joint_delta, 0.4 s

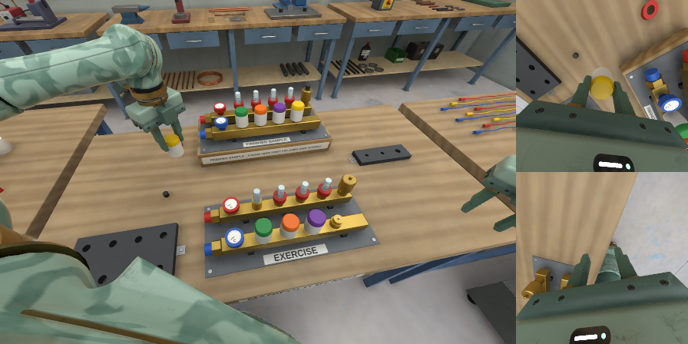R joints 99 57 -93 99 -123 108 33, 488 -314 1023, 0 0 -100, -42 -91 0, 45. L joints 94 78 -84 114 129 -115 -27, 402 398 1039, 0 1 -100, 98 -20 0, 39. Torso joints 349. Base. Head 24 50. Camera 133 31 1381, 59 26 -77, 40 -92 0

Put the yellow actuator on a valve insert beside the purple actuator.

R501501500501500500500500 L552370483555551472703491 B500500500
